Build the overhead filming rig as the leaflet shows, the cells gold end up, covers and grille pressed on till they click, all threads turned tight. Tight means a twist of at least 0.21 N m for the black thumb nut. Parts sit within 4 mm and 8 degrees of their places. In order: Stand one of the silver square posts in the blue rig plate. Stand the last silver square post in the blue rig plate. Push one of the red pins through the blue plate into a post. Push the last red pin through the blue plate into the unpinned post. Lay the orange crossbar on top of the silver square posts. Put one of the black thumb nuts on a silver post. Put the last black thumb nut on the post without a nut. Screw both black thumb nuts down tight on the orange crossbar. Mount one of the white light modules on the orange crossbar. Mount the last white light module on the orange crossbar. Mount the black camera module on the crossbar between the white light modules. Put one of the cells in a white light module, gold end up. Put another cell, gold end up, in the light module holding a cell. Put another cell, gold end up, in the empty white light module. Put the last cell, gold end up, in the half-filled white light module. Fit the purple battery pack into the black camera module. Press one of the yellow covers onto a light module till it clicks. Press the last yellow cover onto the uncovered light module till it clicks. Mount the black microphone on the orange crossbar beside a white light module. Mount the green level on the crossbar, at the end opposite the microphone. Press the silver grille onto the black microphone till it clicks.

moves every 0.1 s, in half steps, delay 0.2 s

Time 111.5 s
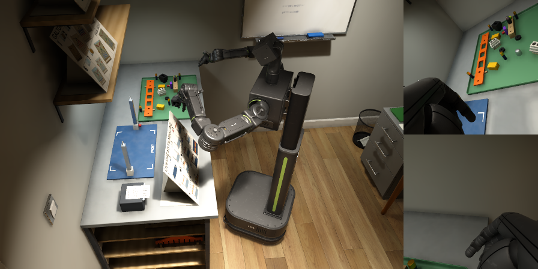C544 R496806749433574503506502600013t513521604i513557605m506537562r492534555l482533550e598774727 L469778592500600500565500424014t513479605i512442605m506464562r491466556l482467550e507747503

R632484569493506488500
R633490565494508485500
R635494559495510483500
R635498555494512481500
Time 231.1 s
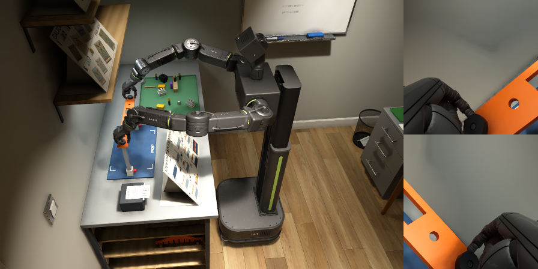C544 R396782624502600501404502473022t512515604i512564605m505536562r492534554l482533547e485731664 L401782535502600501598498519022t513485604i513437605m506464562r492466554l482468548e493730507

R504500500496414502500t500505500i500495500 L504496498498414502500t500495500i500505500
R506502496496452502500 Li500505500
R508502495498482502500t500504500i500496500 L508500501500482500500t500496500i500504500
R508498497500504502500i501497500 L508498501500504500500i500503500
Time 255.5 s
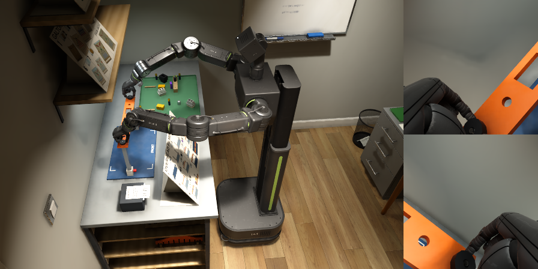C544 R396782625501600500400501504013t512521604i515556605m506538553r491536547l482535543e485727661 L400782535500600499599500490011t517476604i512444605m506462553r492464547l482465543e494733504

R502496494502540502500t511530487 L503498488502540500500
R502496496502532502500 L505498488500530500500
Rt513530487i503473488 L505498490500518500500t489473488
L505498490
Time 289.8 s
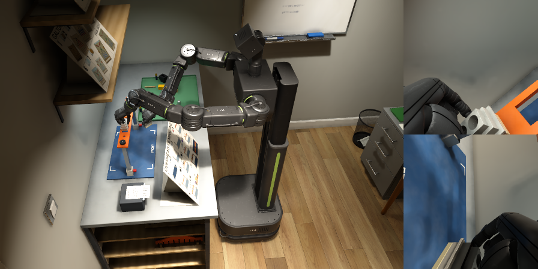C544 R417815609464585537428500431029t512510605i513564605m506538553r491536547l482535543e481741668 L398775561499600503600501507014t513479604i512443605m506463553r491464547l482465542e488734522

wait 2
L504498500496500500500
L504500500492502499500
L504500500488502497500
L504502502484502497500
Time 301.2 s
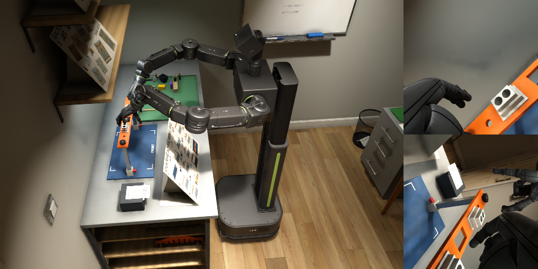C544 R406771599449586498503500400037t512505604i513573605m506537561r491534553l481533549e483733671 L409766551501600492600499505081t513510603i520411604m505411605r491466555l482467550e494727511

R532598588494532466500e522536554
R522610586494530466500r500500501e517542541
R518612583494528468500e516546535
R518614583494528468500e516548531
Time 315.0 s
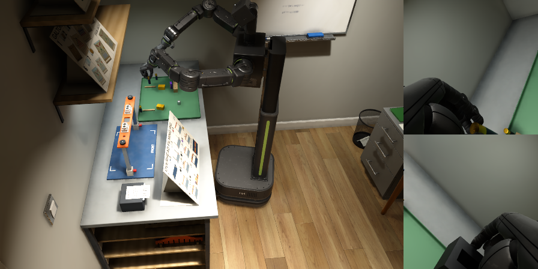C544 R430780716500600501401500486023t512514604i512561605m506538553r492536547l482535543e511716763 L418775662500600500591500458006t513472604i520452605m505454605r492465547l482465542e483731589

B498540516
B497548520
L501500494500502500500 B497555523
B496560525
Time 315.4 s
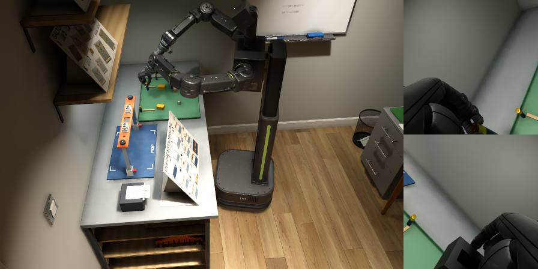C544 R427780697500600501402500483023t512514604i512561605m506538553r492536547l482535543e507716750 L417774642500600500592500461006t513472604i520452605m505454605r492465547l482465542e485731575

R504498502 B496563526
B496565527
B496565528
B496564527
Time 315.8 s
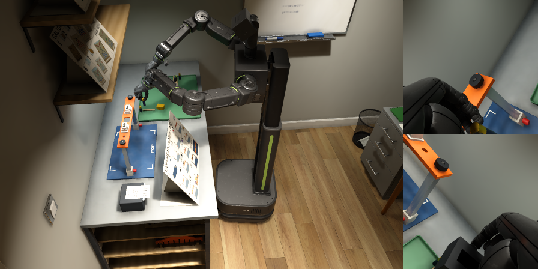C544 R422780660500600501403500476023t512514604i512561605m506538553r492536547l482535543e499716720 L417775605500600500595500468006t513472604i520452605m505454605r492465547l482465542e489731544

B496560525
L504496504 B496555523
B497548520
L504496508 B498540517
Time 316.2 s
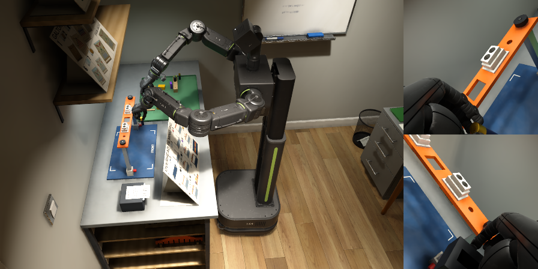C544 R421780621500600501405500468023t512514604i512561605m506538553r492536547l482535543e493716688 L420775566500600501597500475006t513472604i520452605m505454605r492465547l482465542e496731511

B499531513
B499521509
B499511504
hold
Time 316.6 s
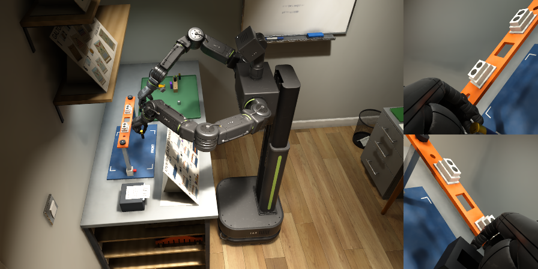C544 R422780599500600501407500464023t512514604i512561605m506538553r492536547l482535543e490716666 L423775543500600501598500479006t513472604i520452605m505454605r492465547l482465542e502731490

Lt503488496i498509497r499499500
hold
hold
hold
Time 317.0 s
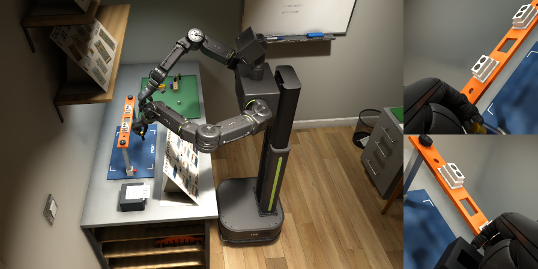C544 R422780598500600501407500464023t512514604i512561605m506538553r492536547l482535543e490716663 L424774542500600500598500480006t513472604i520452606m505454605r491464547l482465542e504731487

hold
hold
hold
Rt502514498
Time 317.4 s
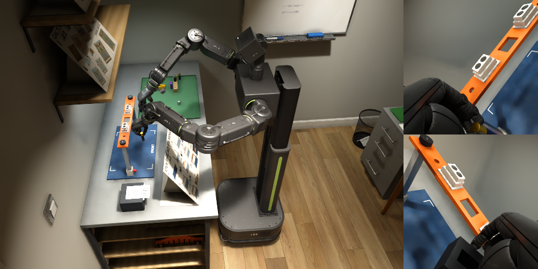C544 R422780597500600501407500463023t512514604i512561605m506538553r492536547l482535543e490716663 L424775541500600500598500480006t514472604i520452606m505455605r491464547l481465542e504731487

hold
hold
R509482485500510500500
R510466467500520500500
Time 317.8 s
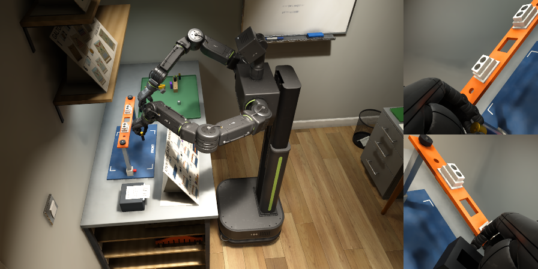C544 R422780597500600501407500464023t513514604i512561605m506538553r492536547l482535543e490716663 L424775542500600500598500480006t514472604i520452606m505455605r491464547l481465542e504731487

R495446446500530500500
R470438434500534500500
R440438430500534502500
R416448437500532502500e469536384 Lt501487496m500504498
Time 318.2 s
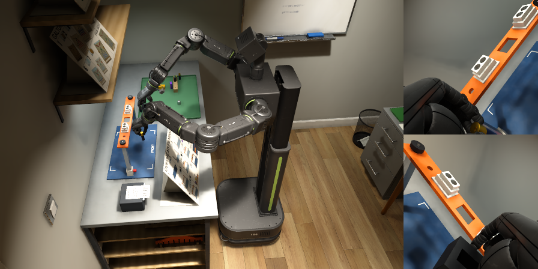C544 R422775592500600501404500474023t513514604i512561605m506538553r492536547l482535543e490713658 L424775542500600500598500480006t514472604i520452606m505455605r491464547l481465542e504731487

R407468448500526502500e469556382
R406490462500520502500e473570382
R421510477500514502500
R439522488500510502500
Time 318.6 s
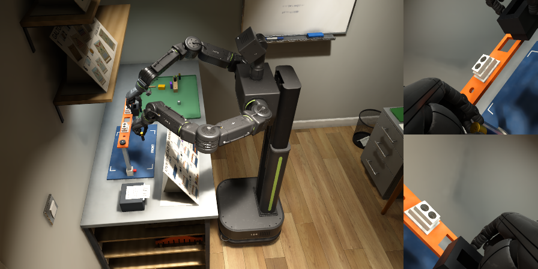C544 R409767582500600501400501490023t513514604i512561605m506538553r492536547l482535543e485716641 L423775541500600500598500480006t513472604i520452606m505454605r491464547l481465542e504731487

R464530496
R484532501
R496524504
hold
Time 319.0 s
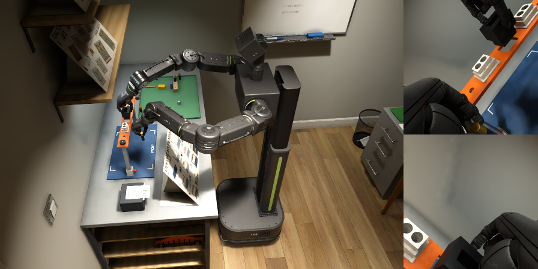C544 R399771579501600501400501496023t513514604i512561605m506538553r492536547l482535543e483726627 L423775541500600500598500480006t513472604i520452606m505454605r491464547l481465542e504731487

hold
Rt500514497
hold
hold
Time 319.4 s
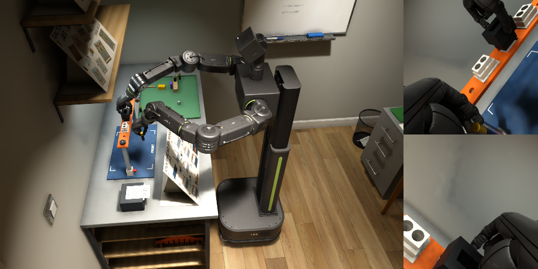C544 R398773579500600501400500496023t513514604i512561605m506538553r492536547l482535543e483728626 L424775541500600500598500480006t513472604i520452606m505454605r491464547l481465542e504731487

hold
hold
R506498504
hold
hold
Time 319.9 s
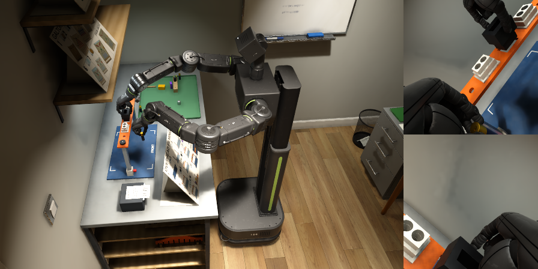C544 R398773579500600501400500496023t512514604i512561605m506538553r492536547l482535543e483728626 L424775541500600500598500480006t513472604i520452606m505454605r491464547l481465542e504731487

R504498504
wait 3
R504498502498500500500
R502500502496500502500
R502502502
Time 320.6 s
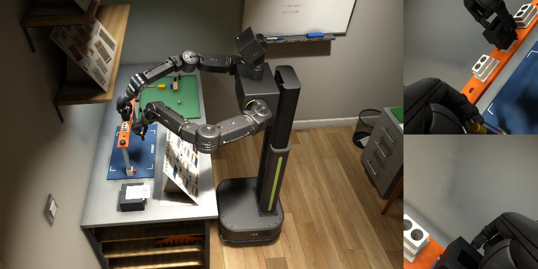C544 R398773580500600501400500496023t512514604i512561605m506538553r492536547l482535543e483728627 L424775541500600500598500480006t513472604i520452606m505454605r491464547l481465542e504731487

R502504502
R504504502
R504504502
R506504502
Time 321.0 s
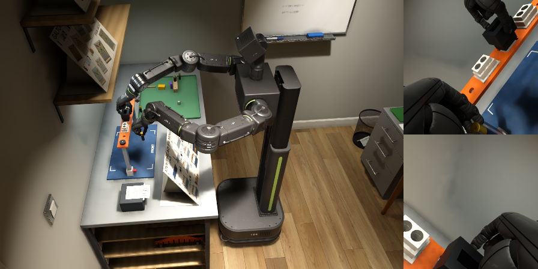C544 R398774580499600499400499496023t512514604i512561605m506538553r492536547l482535543e482728627 L424775541500600500598500480006t513472604i520452606m505454605r491464547l481465542e504731487

R504506504
R504508504
R504510504
R504512502
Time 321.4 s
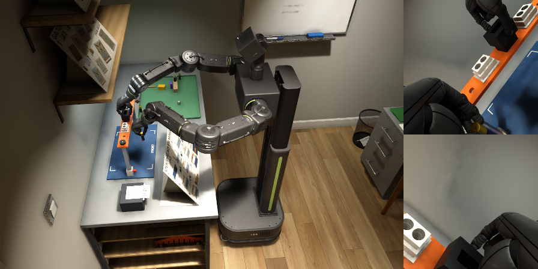C544 R398775579499600499400499496023t512514604i512561605m506538553r492536547l482535543e482728628 L424775541500600500598500480006t513472604i520452606m505454605r491464547l481465542e504731487

R506512502 Lt500488496i498510496
R506512502
R504514502
R504514502
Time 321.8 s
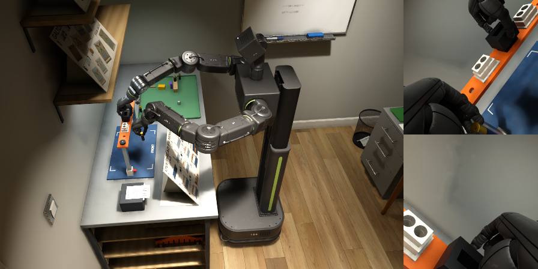C544 R398777580499600499400499496023t512514604i512561605m506538553r492536547l482535543e482729628 L424775541500600500598500480006t513472604i521453606m505454605r491464547l481465542e504731487

R504512502
hold
hold
Lt503488496
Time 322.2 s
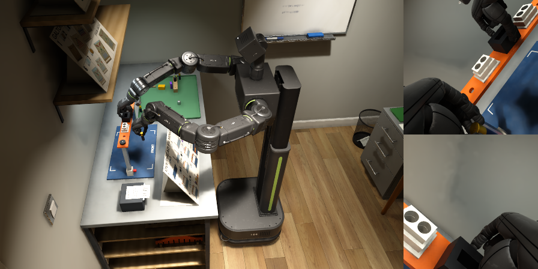C544 R398780579499600499400499496023t512514604i512561605m506538553r492536547l482535543e482730628 L424775541500600500598500480005t512471604i521453605m505454605r491464547l481465542e504731487

hold
hold
Rt500509499i501491499
Rt500501500i500498500
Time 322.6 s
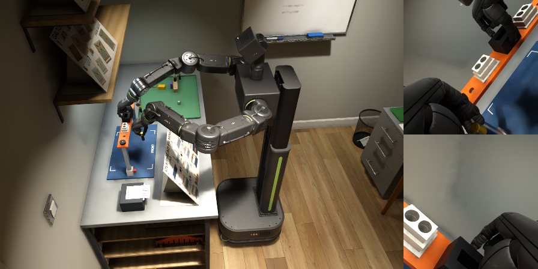C544 R398780579499600499400499496023t512514604i512561605m506538553r492536547l482535543e482730628 L424775541500600500598500480006t513472604i521453605m505454605r491464547l481465542e504731487

Rt500499500i500501500
Rt500499500i500501500
Rt500498500i500502500
R504496502t500497500i500502500
R504482502t500494500i500507500m500499503r500500501l500500501
R504466504t500497500m500500505r500499503l500499503
R506452506m500500505r500497504l501498504
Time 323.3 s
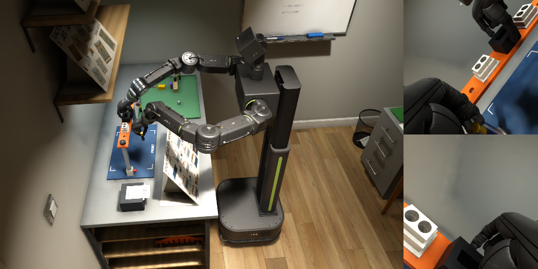C544 R398780580499600499400499496027t512511604i512564606m506538553r492536547l482535543e482730628 L424775541500600500598500480006t513472604i521453605m505454605r491464547l481465542e504731487

R507446514m500500505r500499505l501499504 L500496504
R516446539m500500504l500500503e506462538 L483484517t504488496i497510496
R524452570m500499504r500500502l500500502e507452575 L460470534
R532466598r500500502e511450605 L435450552
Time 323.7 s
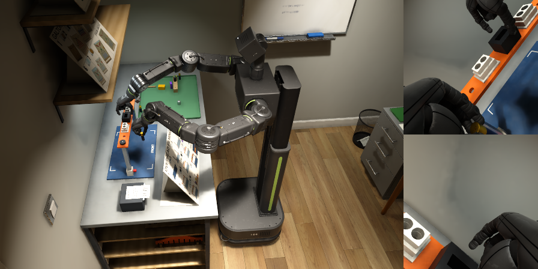C544 R398774580499600499400499496033t512508604i512571606m506537559r492533551l482533547e482728628 L423775541500600500598500480006t513472604i521453605m505454605r491464547l481465542e504731487

R535480614l500500501e517460617 L418436565500502502500t503489496i497509496m500504498
R535488610r500500502l500500501e521470610 L409430570t503487496i496510496
R532492598e520480591 L412436569
R527492576 L424464559500502502500
